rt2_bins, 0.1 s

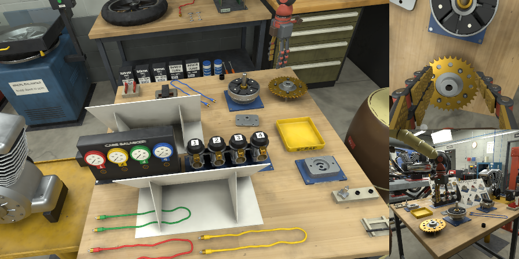R 534 -258 200, 1 0 -100, 40 -92 0, 69. Base. Camera 806 825 810, 9 -72 -69, -100 -5 -8

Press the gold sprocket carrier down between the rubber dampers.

0 112 125 120 128 128 137 121 128 128 128
